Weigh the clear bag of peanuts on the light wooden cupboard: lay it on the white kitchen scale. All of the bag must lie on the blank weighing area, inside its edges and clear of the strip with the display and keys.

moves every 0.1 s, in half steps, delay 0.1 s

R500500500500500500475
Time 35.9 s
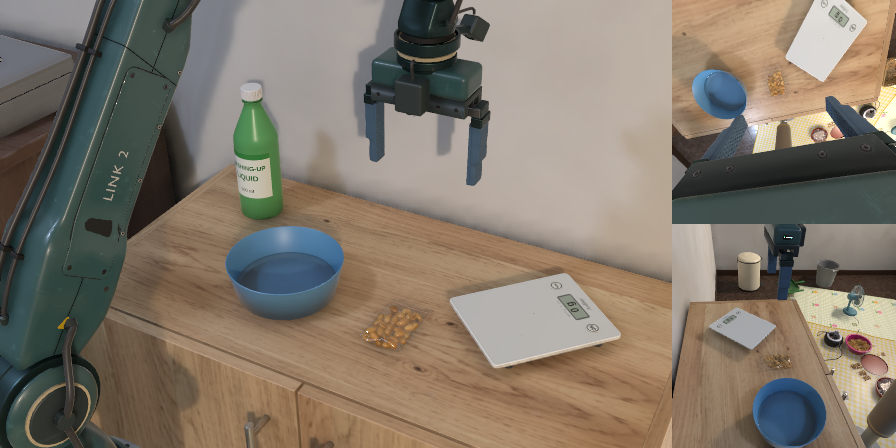C533 R518621473500600500586500449110

R498506500
R494516501
R486536501
R478556502
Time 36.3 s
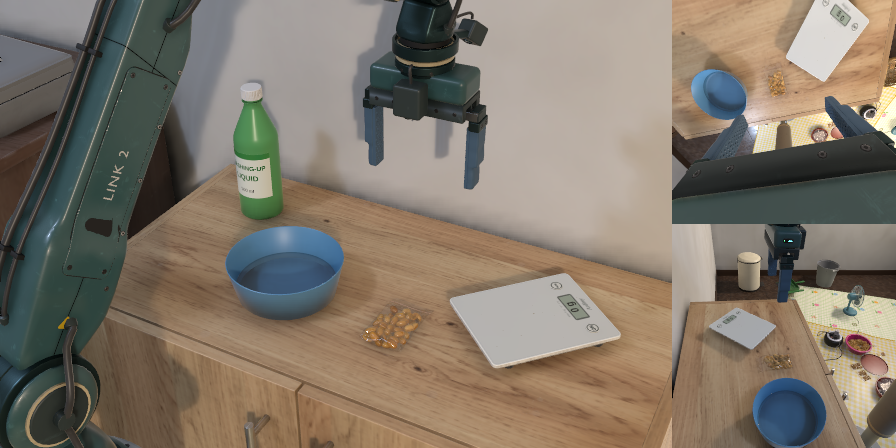C533 R518623473500600500586500449097

R474580502
R474600500
R476610500
R480614502
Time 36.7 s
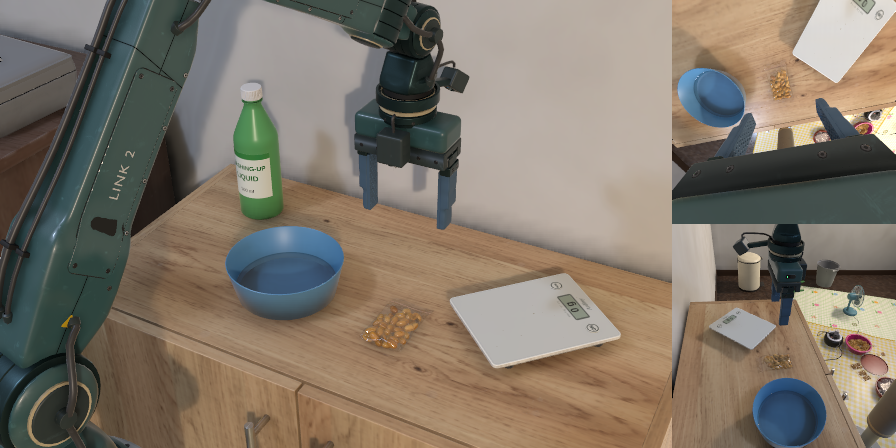C533 R513640473500600500586500449085

R486610501
R490608501
R494592501
R496572500
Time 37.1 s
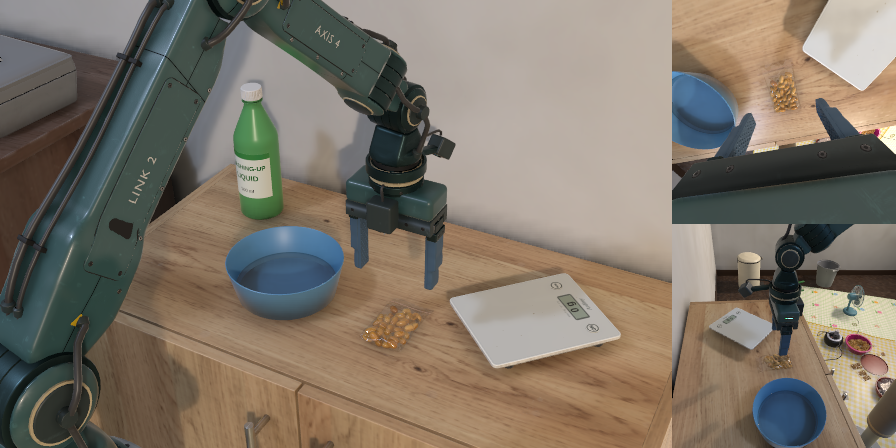C533 R510661473500600500586500449085

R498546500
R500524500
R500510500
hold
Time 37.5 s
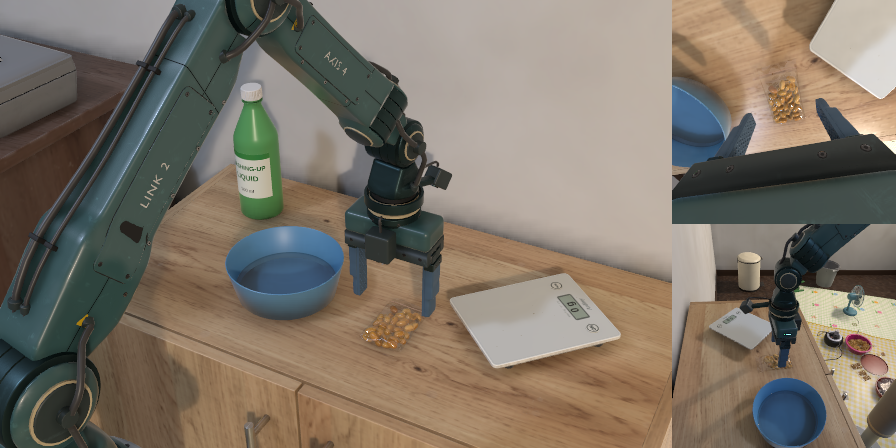C533 R510669474500600500586500449085

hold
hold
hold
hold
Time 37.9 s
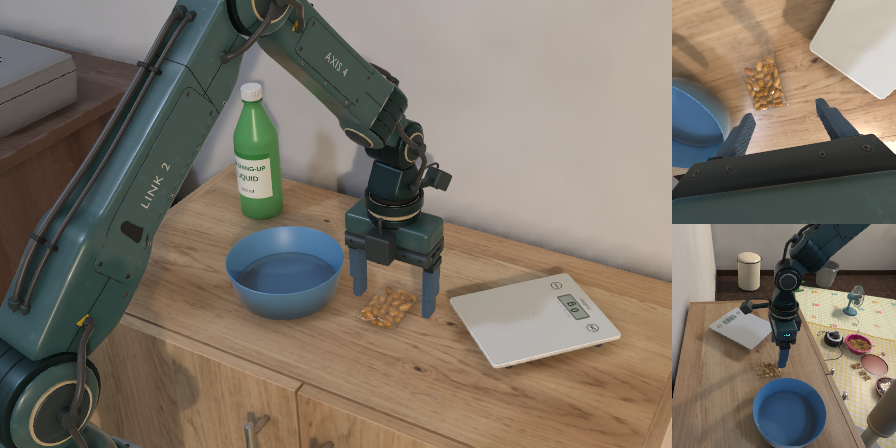C533 R510670474500600500586500449085

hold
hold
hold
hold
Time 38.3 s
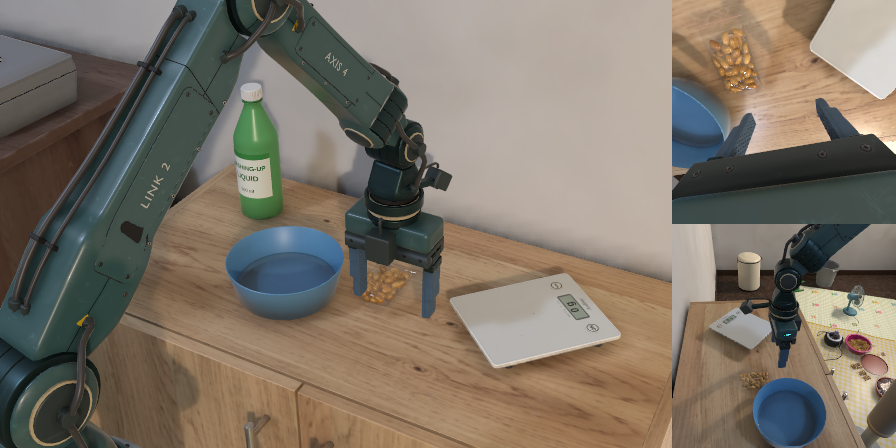C533 R510670474500600500586500449085

R499500512496500502492
R498500526492500505500
R497502551487500507500
R496504569485500509500
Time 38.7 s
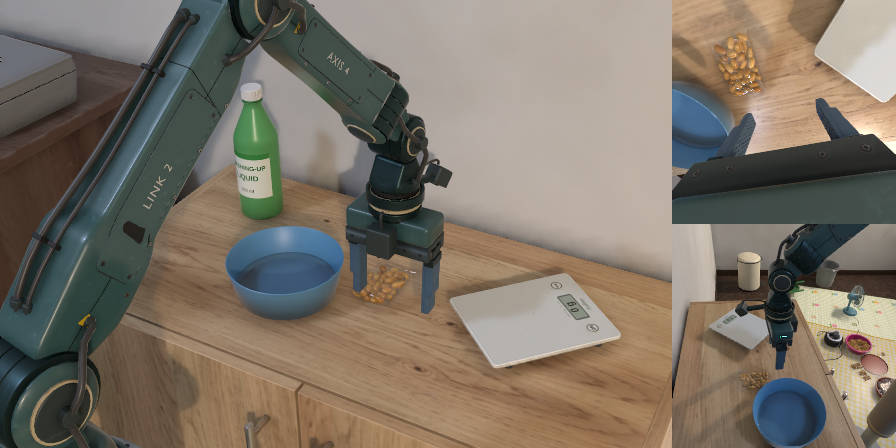C533 R510670476498600498586500449085

R495512577483500510500
R495522571485500509500
R494540547488500505500
R494550519494500503500
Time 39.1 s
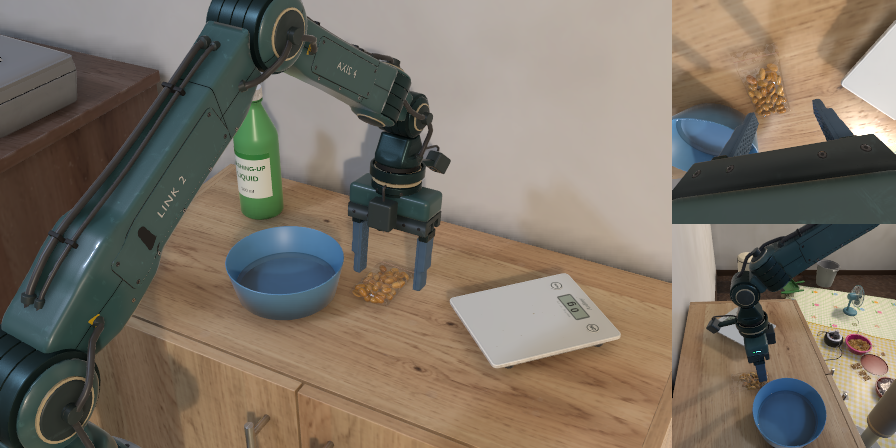C533 R509672491491599486586500449077

R496544500
R498528498
R500512498
hold
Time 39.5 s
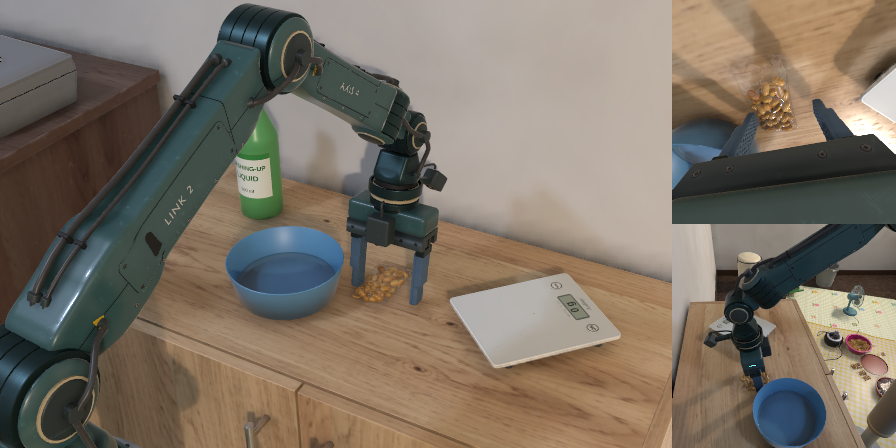C533 R508680492491598484586500449077

hold
R500500500500500500466
hold
hold
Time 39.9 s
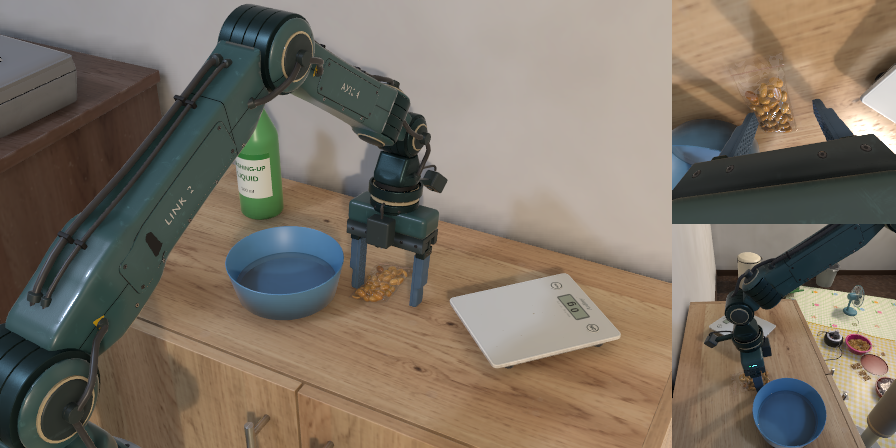C533 R508680491491598484586500449077

hold
hold
hold
hold
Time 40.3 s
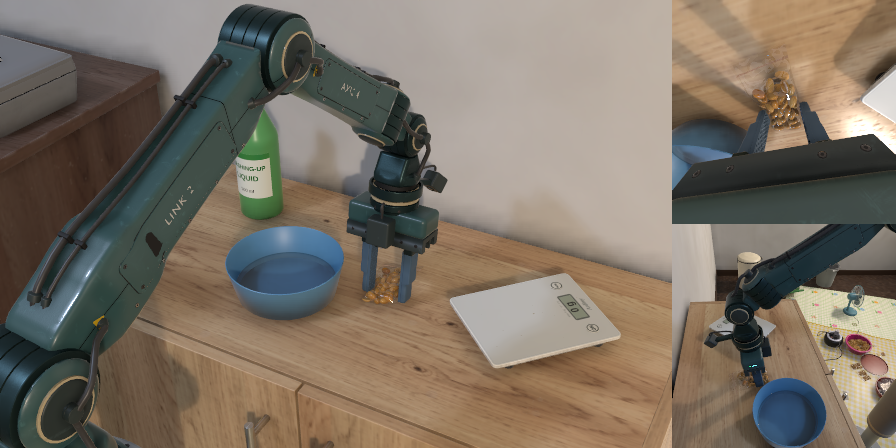C533 R508680491491598484586500449043

R500494502
R502484502
R503468506
R505454508
R505444510
